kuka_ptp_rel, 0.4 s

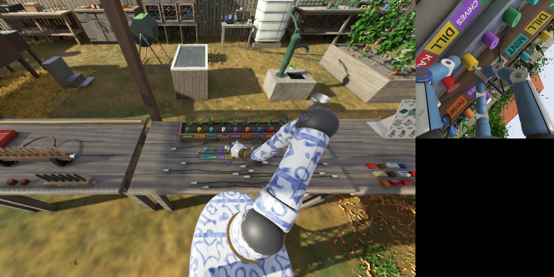R joints 38 54 24 131 -32 -44 -24, 548 4 85, 75 33 -58, 51 27 81, 34, tips 0 -52 146, 12 -1 142, -12 -2 142. Torso joints 587. Base. Head 0 51. Camera 15 151 826, 63 0 -78, 0 -100 0

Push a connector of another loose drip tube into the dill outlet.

PTP_REL {A1 -0.13, A2 1.08, A3 -0.49, A4 -0.30, A5 -0.20, A6 -0.66, A7 -0.45}
GRIP(30.7)
